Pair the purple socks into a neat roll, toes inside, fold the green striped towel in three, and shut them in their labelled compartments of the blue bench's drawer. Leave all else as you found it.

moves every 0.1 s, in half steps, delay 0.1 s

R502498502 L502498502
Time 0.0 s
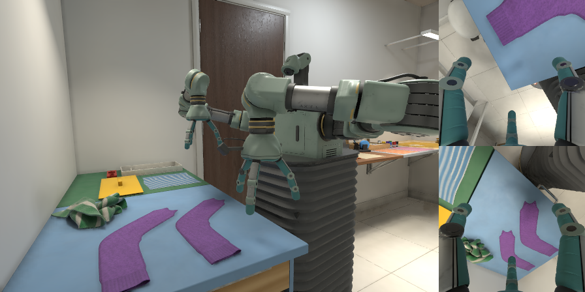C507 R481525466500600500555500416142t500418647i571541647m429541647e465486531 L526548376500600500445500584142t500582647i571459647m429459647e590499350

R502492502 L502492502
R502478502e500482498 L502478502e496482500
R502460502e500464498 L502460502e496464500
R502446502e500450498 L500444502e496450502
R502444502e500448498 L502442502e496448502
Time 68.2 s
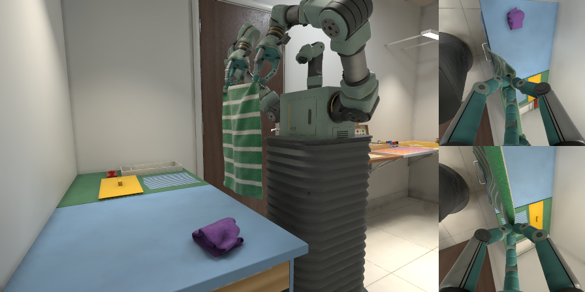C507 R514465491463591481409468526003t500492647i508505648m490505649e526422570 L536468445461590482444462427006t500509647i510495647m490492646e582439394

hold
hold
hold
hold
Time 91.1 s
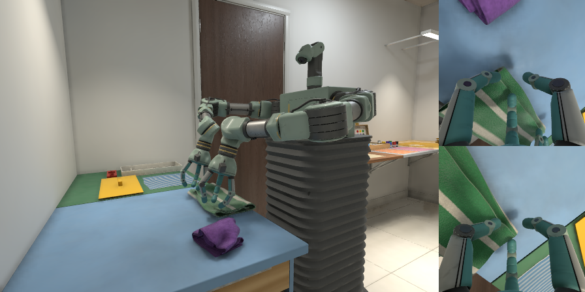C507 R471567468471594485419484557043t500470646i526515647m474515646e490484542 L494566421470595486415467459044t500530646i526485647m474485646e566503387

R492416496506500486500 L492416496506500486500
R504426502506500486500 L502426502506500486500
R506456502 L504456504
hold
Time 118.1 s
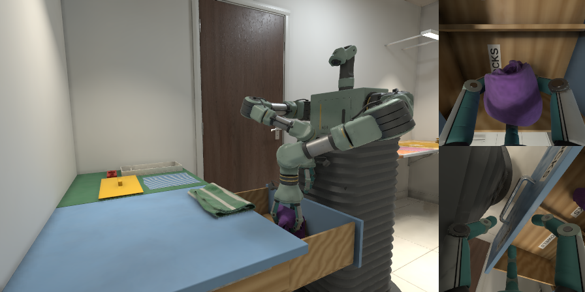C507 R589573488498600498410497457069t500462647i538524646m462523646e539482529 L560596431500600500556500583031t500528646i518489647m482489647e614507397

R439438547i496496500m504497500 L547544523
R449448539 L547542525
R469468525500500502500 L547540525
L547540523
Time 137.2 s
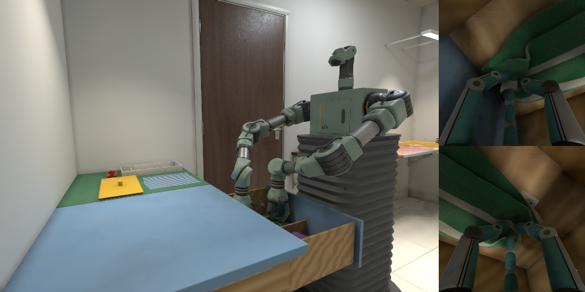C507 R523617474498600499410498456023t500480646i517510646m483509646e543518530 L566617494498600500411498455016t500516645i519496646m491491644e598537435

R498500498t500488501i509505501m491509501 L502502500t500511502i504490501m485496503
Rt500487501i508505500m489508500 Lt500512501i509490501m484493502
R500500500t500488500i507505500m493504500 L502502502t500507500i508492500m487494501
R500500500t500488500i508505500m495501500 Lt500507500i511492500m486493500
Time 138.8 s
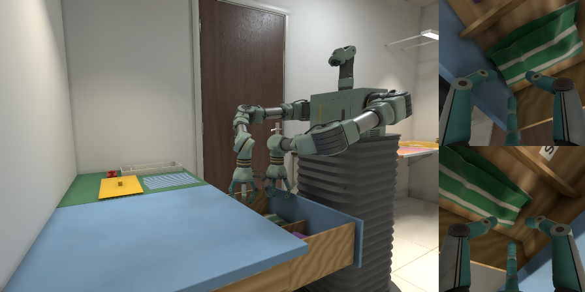C507 R525585475497600499410496456056t500463646i531518646m469518646e536496537 L564587493497600499411497455058t500536646i532482646m467481646e592519430

R545394533t500512500i490494500m510494500 L517394468
R561412551t500512500i489494500m510494500 L533414443
R575432564t500512500i495497500m505497500 L544434421
R584448574t500505500i495497500m505497500 L552452407
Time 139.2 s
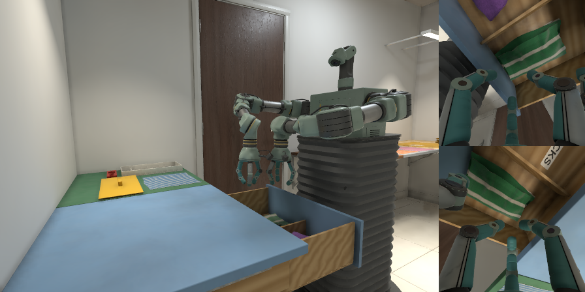C507 R536565484497600498410496456023t500481647i517510647m483510647e535477549 L569567484497600499411496455060t500538647i533481647m467481647e594504419

R586458574t500502500 L554462401
R577464568t500504498i492495497m508496497 L556468399
R561472553t500503500i497499500m502499500 L554468399
R533484529t500505498i494497497m506497497 L554468401
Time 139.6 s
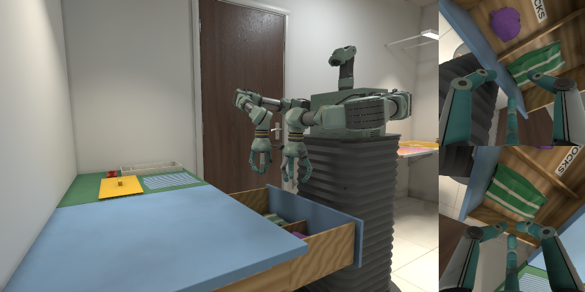C507 R550558496497600498410496456012t500485646i512507646m488507645e535471560 L579561465497600499411497455060t500538647i533481647m467481647e607498401

R514494512t500500501i501501501m498501501 L554468401
L554468401
L554468401
L556468401
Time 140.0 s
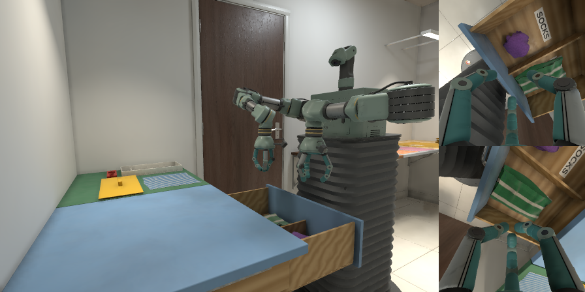C507 R551558498497600499410497456013t500485647i512507646m487508646e535471560 L589555446497600499411497455060t500538647i533481647m467481647e626493387

L554468403
L554470407
L542474425
L525484457
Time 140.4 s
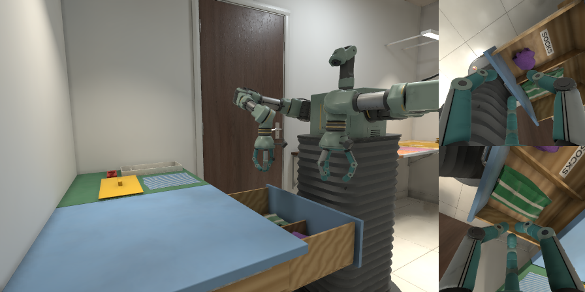C507 R551558498497600499410497456014t500485647i512507647m487508646e535471560 L598550428497600499411497455060t500538647i533481647m467481647e648489378

hold
hold
hold
hold
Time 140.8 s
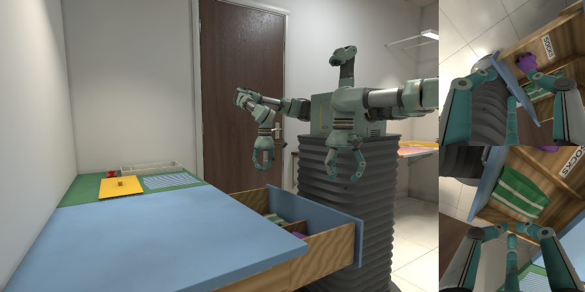C507 R551558498497600499410497456014t500485647i512507647m487508646e535471560 L599549426497600499411497455060t500538647i533481647m467481647e650488377

hold
hold
R500498500 L500498504
hold
hold
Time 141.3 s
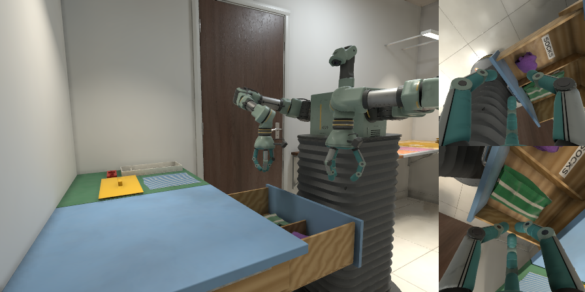C507 R551558497497600499410497456014t500485647i512507647m487508646e535471560 L599549427497600499411497455060t500538647i533481647m467481647e650488377

hold
hold
R542508489
R584518476
R611526468
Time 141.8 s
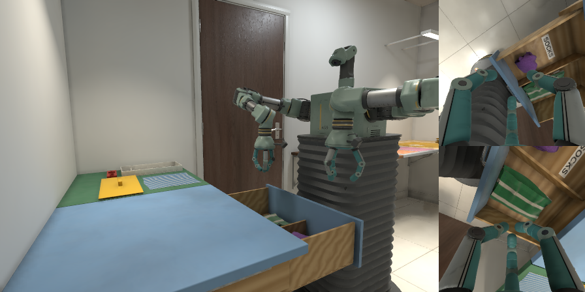C507 R555559496497600499410497456014t500485647i512507647m487508646e535472555 L599549427497600499411497455060t500538647i533481647m467481647e650488377

R613526466
R613526466
R613526466
R613526468498502500500
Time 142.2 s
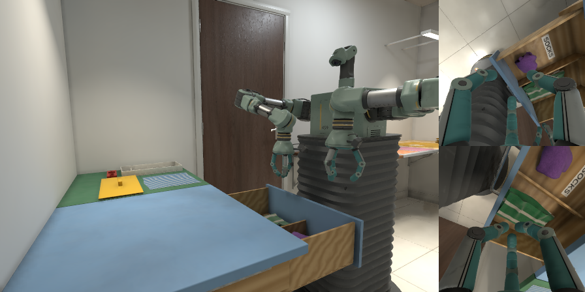C507 R576564489497600499410497456014t500485647i512507647m487508646e538477536 L599549427497600499411497455060t500538647i533481647m467481647e649488377

R611530470
R597546474
R578564478
R546582489
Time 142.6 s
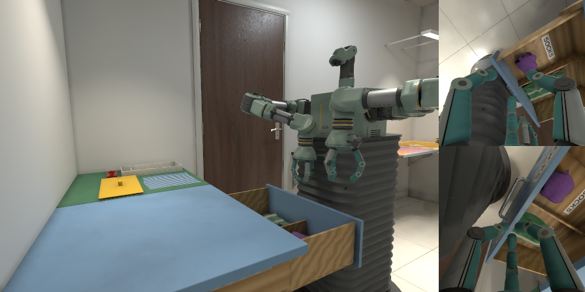C507 R596572483497600499410496456014t500485647i513507647m487508646e545487518 L599549426497600499411497455060t500538647i533481647m467481647e649488377

R520590496
R500594500
R486588496498500504500
R458560483494500510500
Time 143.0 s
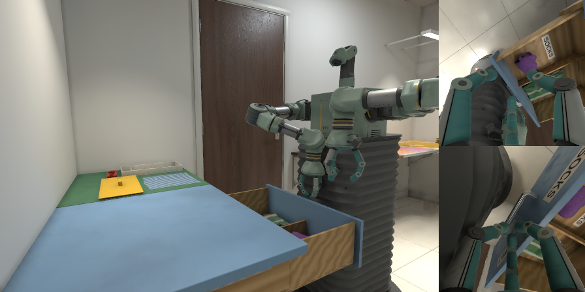C507 R599589482497600499410496457014t500485647i513507647m487508646e547501514 L599549427497600499411497455060t500538647i533481647m467481647e649488377

R427526468490500516500e492506514
R403504454488500522500
R387502448488502522500i501505501m500505501
R385502446488500520500i502506501
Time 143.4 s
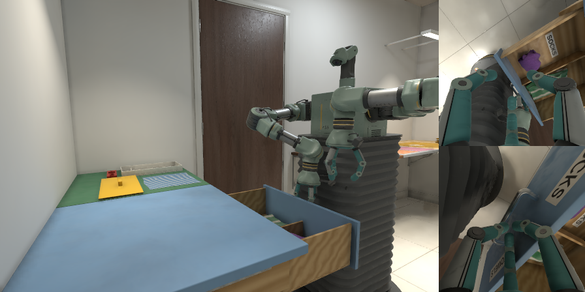C507 R588594476486599493411484457011t500485647i512502646m486502646e546500515 L600549427497600499411497455060t500538647i533481647m467481647e649488377

R385500448490500520500i502507502m500506502
R387498448490500520500i502508502m500507502
R389496450490502520500i503509502m500508502
R389496450490502518500i502510502
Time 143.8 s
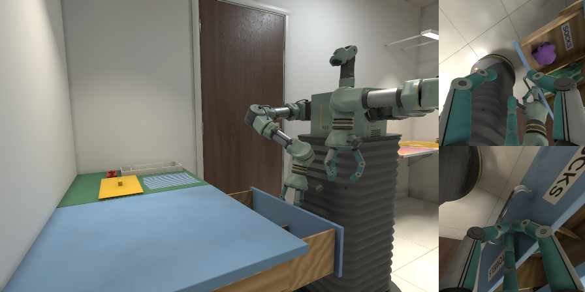C507 R568595467473595487414470458012t500485647i513502646m486502646e546498516 L599549427497600499411497455060t500538647i533481647m467481647e649488377

R387494450490502518500i503511502m500509501
R385492448490500520500i503512503m500510502
R387492450488500520500m499511502
R399490454490500518500i503513503m499512502
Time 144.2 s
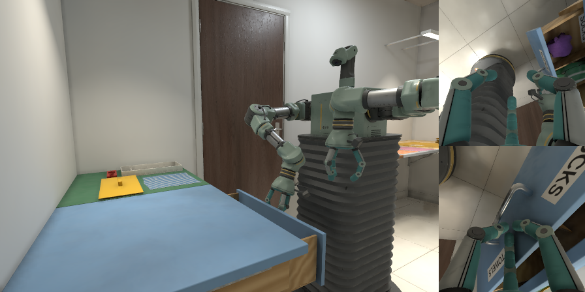C507 R550596458462591482419458460012t500485647i514502645m487502646e546498516 L599549427497600499411497455060t500538647i533481647m467481647e649488377

R411490462492502514500i503514503m499513502
R425488468i502514503m499514502
R437486473i502515503m499514502
R447486477i500515502m499514502
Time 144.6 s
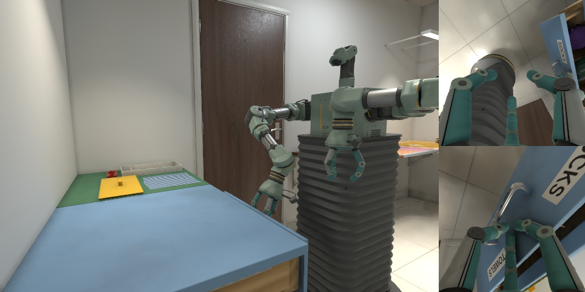C507 R536596451456587479422451462013t500485647i515505647m487505646e546500516 L599549427497600499411497455060t500538647i533481647m467481647e649488377

R456486481i500515501m499513501
R462486485
R468486489498500502500i500513501m499512501
R470488491
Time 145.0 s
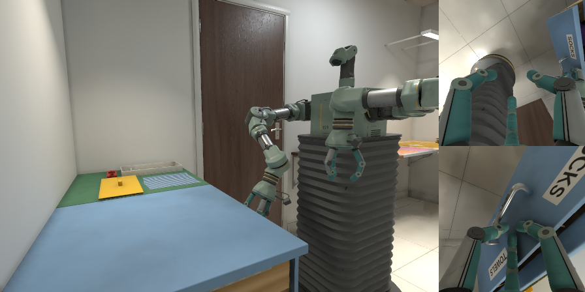C507 R530596449456587479422451462015t500485647i514508647m488509646e546501516 L599549427497600499411497455060t500538647i533481647m467481647e649488377

R474488491i500512501m498510502
R474488493
R476488493
R476488493i500511501m498509502
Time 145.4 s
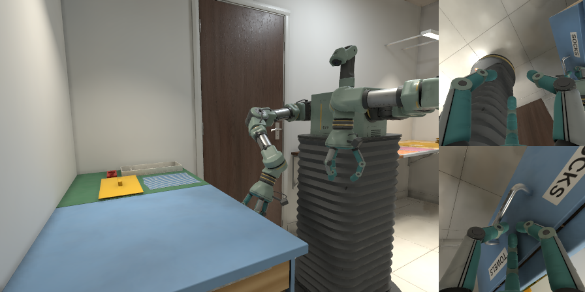C507 R528596447456587479422451462015t500485647i513509647m487509646e546501515 L599549427497600499411497455060t500538647i533481647m467481647e649488377

R478488492
hold
Ri500512502
hold
